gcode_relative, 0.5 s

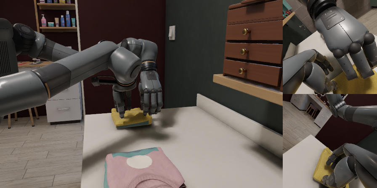R 521 97 65, 0 16 -99, -32 93 16, 27, tips 17 25 123, 25 69 125, 6 68 125, -15 69 121. L 604 130 65, -9 7 -99, -41 91 10, 26, tips 17 -25 124, 25 -68 124, 6 -68 125, -15 -69 121. Base. Camera 706 -634 310, -15 96 -24, 99 15 -1

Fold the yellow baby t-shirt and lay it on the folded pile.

T1 G91 G1 X-0.8 Y-1.5 Z-13.4 A0.7 B0.2 C0.0 S27.5
T2 G91 G1 X-0.8 Y1.1 Z-14.9 A0.7 B0.2 C0.0 S26.5
